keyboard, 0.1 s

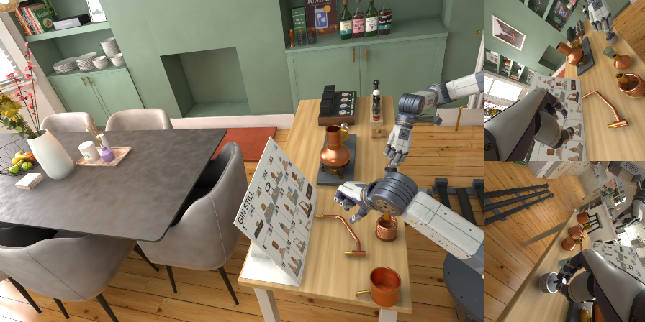R 398 825 979, -34 93 11, -31 0 -95, 3, tips 16 38 124, 23 56 125, 5 57 125, -10 40 61, -21 40 56. L 154 686 635, -33 94 10, 10 14 -99, 14, tips 15 -26 124, 16 -67 126, 6 -44 74, -10 -40 66, -21 -39 59. Base. Camera 899, -13 58 81, 98 21 0

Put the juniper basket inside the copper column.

R> a4 r20 w2 x3 ring 0 0 -1 L> x1
